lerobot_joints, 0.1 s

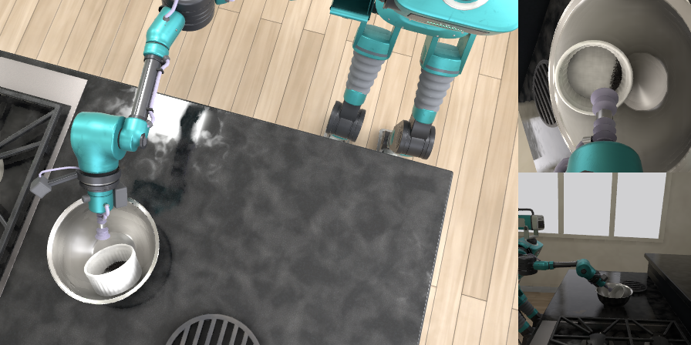R joints 127 64 -96 70 99 -44 -137, 644 -477 85, 75 16 -64, -36 -72 -60, 0. Torso joints 381. Camera 734 -176 1060, -27 -7 -96, -27 96 0
{"j1.pos": 126.6, "j2.pos": 63.6, "j3.pos": -95.6, "j4.pos": 70.1, "j5.pos": 98.7, "j6.pos": -43.9, "j7.pos": -136.7, "grip.pos": 0, "t1.pos": 380.7}

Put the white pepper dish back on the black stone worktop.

{"j1.pos": 122.6, "j2.pos": 55.5, "j3.pos": -89.6, "j4.pos": 55.6, "j5.pos": 110.4, "j6.pos": -49.4, "j7.pos": -152.6, "grip.pos": 0, "t1.pos": 380.7}
